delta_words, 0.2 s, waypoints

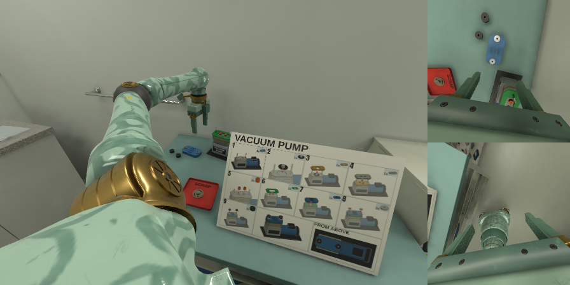R 398 330 -91, 0 100 0, 39 0 -92, 110. L -64 348 668, -1 100 1, 49 -1 87, 78. Base. Head 67 33. Camera 1352, 0 55 84, 100 0 0

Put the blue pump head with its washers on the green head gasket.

R right 1 away 1 L left 30 down 52 away 1 tipaway 0
